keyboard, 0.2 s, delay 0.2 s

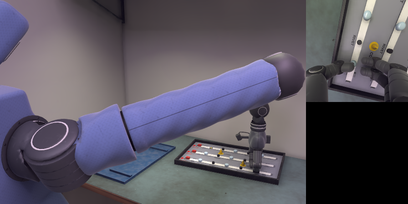R 409 619 1165, -1 100 -1, 27 2 96, 15, tips 0 -18 152, 15 19 160, -15 19 160. Base. Camera 635, -1 26 97, 100 3 0

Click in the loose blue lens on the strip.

> d1 r9 w1 z11 thumb 0 -5 2 index 0 1 0 middle 0 2 0
